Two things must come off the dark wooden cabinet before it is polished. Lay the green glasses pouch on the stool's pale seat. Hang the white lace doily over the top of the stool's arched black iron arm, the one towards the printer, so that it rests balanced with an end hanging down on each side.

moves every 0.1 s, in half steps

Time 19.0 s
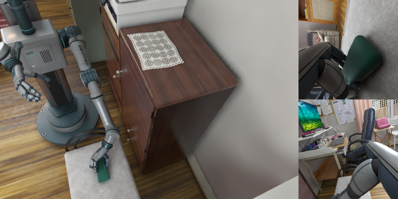C553 R404674387583555492504480402093t515490622i521603619m504605623r487605619l472601598e279659394 L457800344521576438594503535050t516485622i521419623m504421623r488425620l472424607e437710437

Le482506492
R500500500 Le480506493
Le480508493
Le480510493
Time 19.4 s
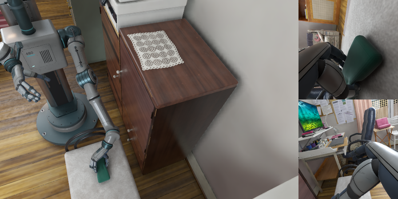C553 R404674387583555492504480402093t515490622i521603619m504605623r487605619l472601598e279659394 L458800343521576438594503535050t516485622i521419623m504421623r488425620l472424607e433712435

Le481512495
Le479512496
Le482514497
Le483516499
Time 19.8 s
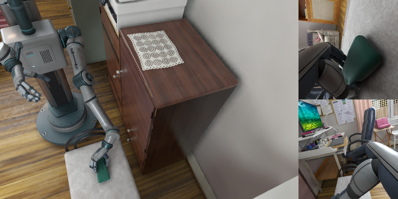C553 R404674387583555492504480402093t515490622i521603619m504605623r487605619l472601598e279659394 L457800343521576438594503535050t516485622i521419623m504421623r488425620l472424607e429715434

Le484516500
Le484518500
hold
L500504500e496514505
